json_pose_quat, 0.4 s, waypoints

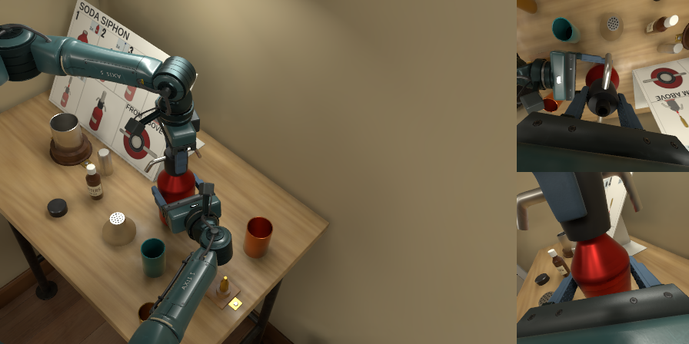R 535 200 948, 1 97 -23, 100 -2 0, 83. L 534 197 1048, 1 1 -100, 9 100 1, 49. Base. Camera 274 -410 1792, 41 51 -76, 86 -50 13
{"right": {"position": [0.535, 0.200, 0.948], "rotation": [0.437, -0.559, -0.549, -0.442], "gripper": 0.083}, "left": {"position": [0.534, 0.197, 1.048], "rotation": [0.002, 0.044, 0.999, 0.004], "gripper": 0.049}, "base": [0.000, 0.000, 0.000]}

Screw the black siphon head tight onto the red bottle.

{"right": {"rotation": [0.433, -0.563, -0.549, -0.442], "gripper": 0.072}, "left": {"rotation": [0.007, 0.227, 0.974, -0.001], "gripper": 0.038}}
